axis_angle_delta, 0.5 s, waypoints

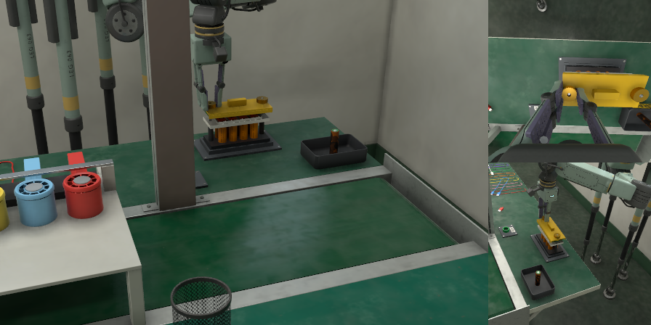R 670 -97 125, 0 0 -100, 40 92 0, 23. Camera 1672 -971 633, -64 63 -45, 70 72 1

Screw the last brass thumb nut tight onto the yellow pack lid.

position: 0.0 -0.1 -0.1; rotation: 0.00 -0.01 -1.00 67.3; gripper: 1.5
